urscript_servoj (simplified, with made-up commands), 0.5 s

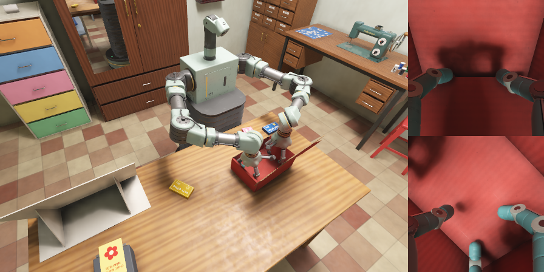R joints 95 28 -102 87 -97 84 -75, 531 -81 23, -7 25 -97, 27 -93 -26, 64, tips 0 -41 147, 35 21 146, -34 18 146. L joints 91 19 -92 85 -127 112 -117, 539 81 32, 0 6 -100, -83 -55 -3, 60, tips 0 39 148, 36 -23 149, -28 -16 147. Torso joints 224. Base. Camera 942 -611 876, -59 37 -71, 53 85 1
right: servoj([1.6631, 0.4801, -1.7789, 1.5214, -1.7015, 1.4581, -1.3011])
right: rq_move(140)
right: set_thumb([0.000, -0.041, 0.147])
right: set_index([0.035, 0.021, 0.146])
right: set_middle([-0.034, 0.018, 0.146])
left: servoj([1.5895, 0.3326, -1.6022, 1.4769, -2.2130, 1.9531, -2.0485])
left: rq_move(147)
left: set_thumb([0.000, 0.039, 0.148])
left: set_index([0.036, -0.023, 0.149])
left: set_middle([-0.028, -0.016, 0.147])
set_torso([0.224])
set_base([0.000, 0.000, 0.0000])

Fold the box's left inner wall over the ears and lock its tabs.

right: servoj([1.6657, 0.4812, -1.7788, 1.5268, -1.7010, 1.4593, -1.2976])
right: rq_move(135)
right: set_index([0.037, 0.027, 0.148])
right: set_middle([-0.032, 0.020, 0.148])
left: servoj([1.5906, 0.3350, -1.6014, 1.4835, -2.2142, 1.9539, -2.0449])
left: rq_move(184)
left: set_thumb([0.000, 0.033, 0.146])
left: set_index([0.028, -0.017, 0.146])
left: set_middle([-0.028, -0.016, 0.146])
